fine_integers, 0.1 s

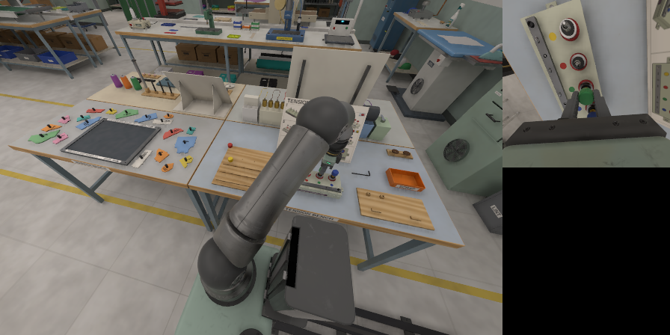R -250 -518 94, 0 0 -100, -17 -99 0, 27. Base. Camera -49 75 734, 16 -62 -77, -97 -25 0
-24986,-51755,9377,31274,-2675,47,2697,0,0,0

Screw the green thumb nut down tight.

-24982,-51761,9383,29736,-10030,35,2043,5,2,0
